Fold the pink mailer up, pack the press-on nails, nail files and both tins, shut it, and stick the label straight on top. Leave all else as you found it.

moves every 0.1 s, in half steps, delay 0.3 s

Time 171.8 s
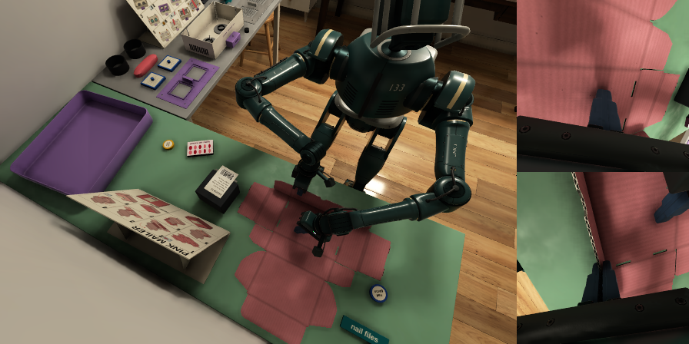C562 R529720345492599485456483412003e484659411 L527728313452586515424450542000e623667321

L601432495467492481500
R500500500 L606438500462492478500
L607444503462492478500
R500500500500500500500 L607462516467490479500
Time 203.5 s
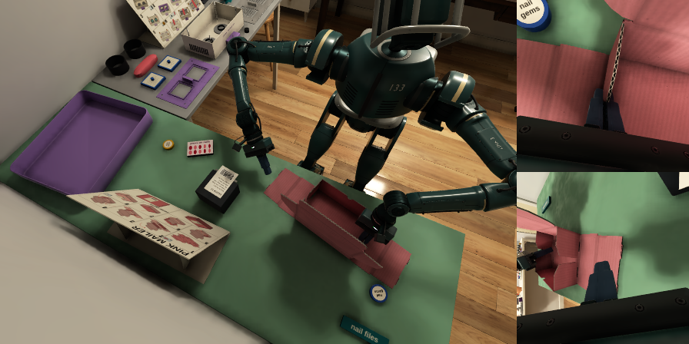C562 R501716364535564432425563521000e473667475 L580728301474591468422499563003e664654320

R523528485 L502512499504500507500
R535508471
R530486468 L500512500498502499500
R528468469498500499516 L493512504495502497500
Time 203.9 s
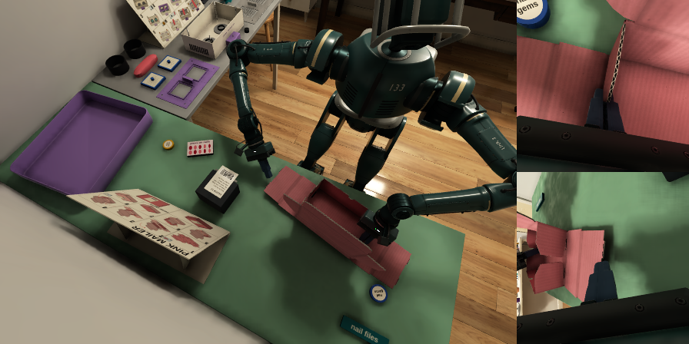C562 R502725364535564432425563521000e473669473 L580728301468591472422492562002e667655321

R525454472 L492510507495502497500
R529442471500498500532 L492510507496502499500
R542436458502498501500 L493510504495502497500
R559436447503500503529e495484426 L493510504
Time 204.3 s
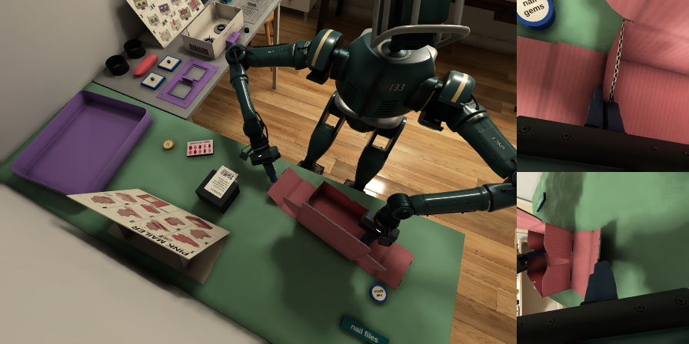C562 R506722359534564431425563521003e472670468 L581728300472591469421496561003e666655321

R573454437504504505500e499488406 L497510503498500499500
R576478434506504507521e508496393
R570506440509506508500e516500393
R564524448510508512505 L498510501
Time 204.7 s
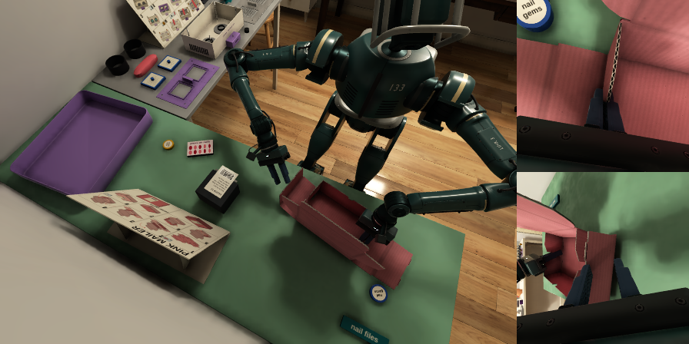C562 R515709350534565432425562522039e471667458 L580728301474591468422499562003e665654320

R553536459517512522500
R541542471526518530493
R535560483534524536500
R530570495538526537484
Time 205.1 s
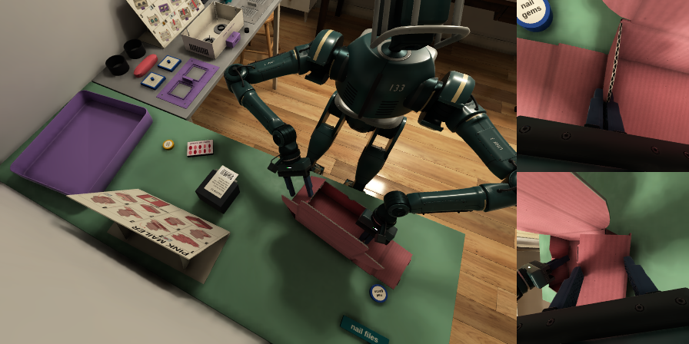C562 R530708337526570434422556528061e474667435 L580728301474591468422499562003e664655320

R521580508539526534500
R515586523539522526500
R499502496499498498500 L499504498500500500500
R494500495 L499502496
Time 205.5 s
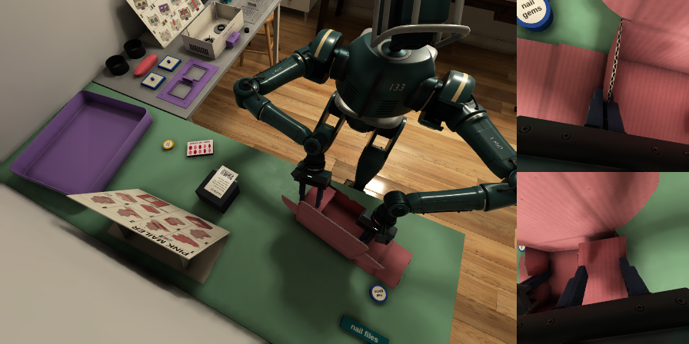C562 R535710331492583445417525550043e484661411 L580728301474591468422499562003e664655320

hold
hold
hold
hold
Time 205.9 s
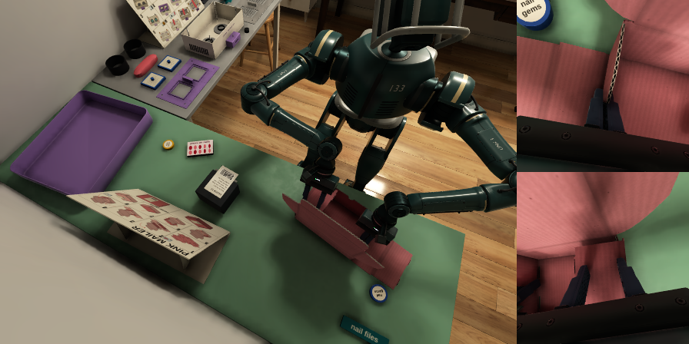C562 R535710330482584448417515554042e488659406 L580728301474591469422499562002e665655320

R501498504503500497514
R500492506503500495526
R497494524507502489500
R491502540514502485517
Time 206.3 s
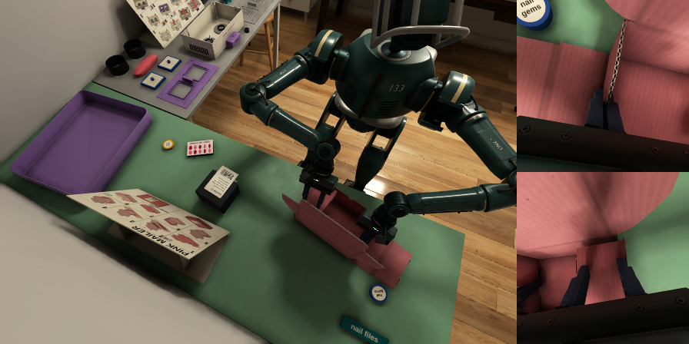C562 R536710329483584449418516554042e488660406 L580728301474591469421499562002e664655320

R495504531512500490500
R499506511505500496496
R506520498499498496500
R510534491496496493486
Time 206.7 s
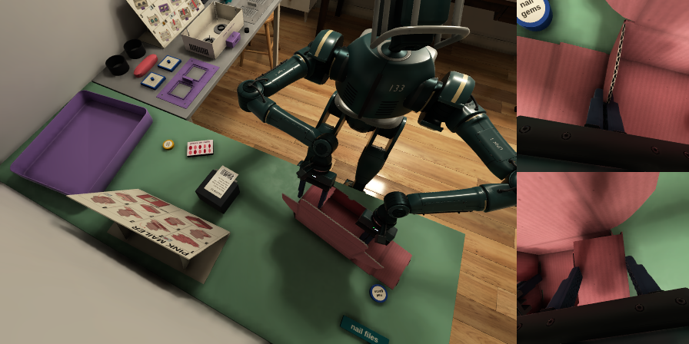C562 R535709334488588454419518556070e486659409 L580728301474591469422498562002e664655320

R515538487497498497500
R519556488505502503485
R513574496516508512500
R506588507526514517500
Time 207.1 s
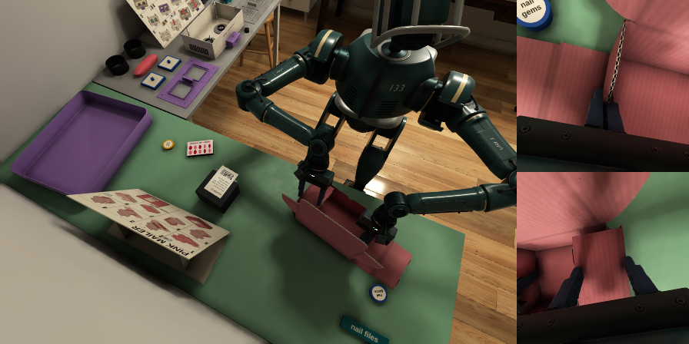C562 R536710335491588453419522555057e485661411 L580728301474591469421499562002e664655320

R497504497499498498500 L499504496500500500500
hold
hold
L500502500
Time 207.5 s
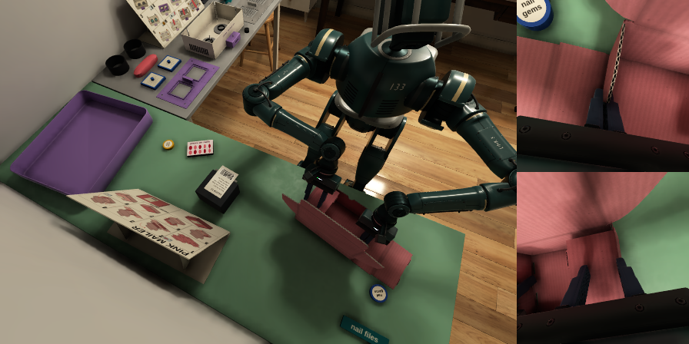C562 R538711332477588458421509560041e492660402 L580728301474591469421499562002e664655320

hold
R502506499
R502504499501500498514 L500504500499500498508
R502500499 L500506500
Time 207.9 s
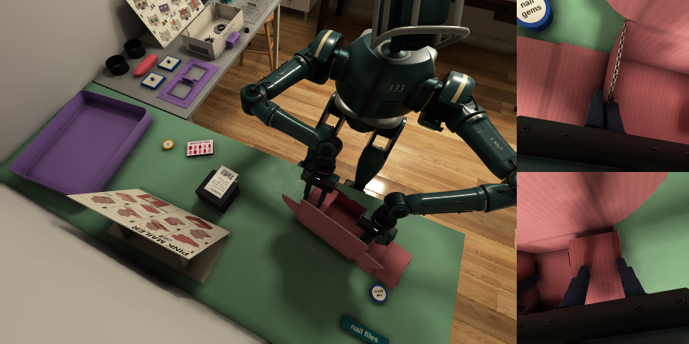C562 R537710332484587454419515557042e489660406 L580728301474591469421498562002e664655320

R501496502501500498521
R496500507503500495500 L500508500
R495502510505500494500
hold
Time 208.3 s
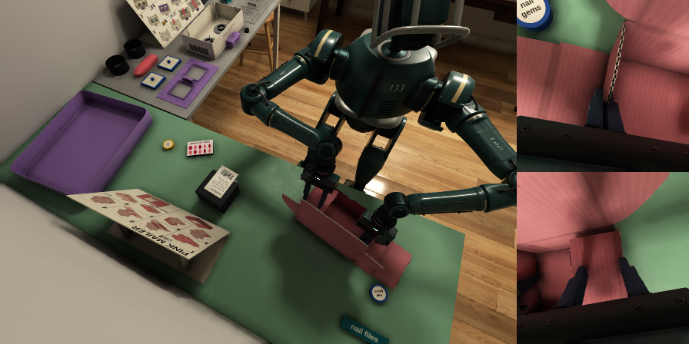C562 R538710332485587454419516557053e489660406 L580729301474592469422498562003e664655320

R499502502
hold
hold
hold
